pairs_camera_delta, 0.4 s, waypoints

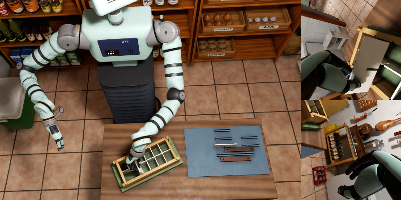R -446 219 1352, -11 77 63, 58 57 -59, 24, tips 13 21 105, 18 57 105, 3 57 105. L -60 321 1334, 40 67 63, 90 -42 -12, 0, tips 13 -33 105, 18 -45 106, 3 -44 106. Base. Camera 1487, -4 -45 -89

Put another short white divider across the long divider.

R: position x=+1 y=+0 z=+0 rotation rx=+0.0 ry=-0.1 rz=+0.0 grip=+1 thumb thumb_x=+0 thumb_y=+0 thumb_z=+0 index index_x=+0 index_y=+0 index_z=+0 | L: position x=-4 y=+6 z=+14 rotation rx=+0.1 ry=+0.2 rz=+0.5 grip=+1 thumb thumb_x=+1 thumb_y=-10 thumb_z=-4 index index_x=+0 index_y=+7 index_z=-2 middle middle_x=+0 middle_y=+4 middle_z=-2 | base forward=+0 left=+0 turn_left=+0.0
